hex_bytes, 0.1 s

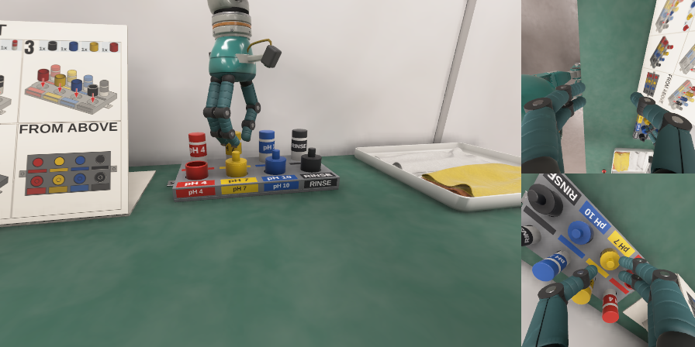R -39 84 425, 2 100 -3, -54 -1 -84, 29, tips 0 -24 146, 12 23 147, -12 22 146. L -299 -153 117, -1 100 0, -20 0 98, 64, tips 0 41 145, 12 -40 147, -12 -40 147. Base. Head -12 20. Camera 999, 0 34 94, 100 0 0

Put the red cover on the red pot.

8767C97DB800800800BB48008008008008008008008008008008008008008008007C4800800800800800800800800800800800800800800
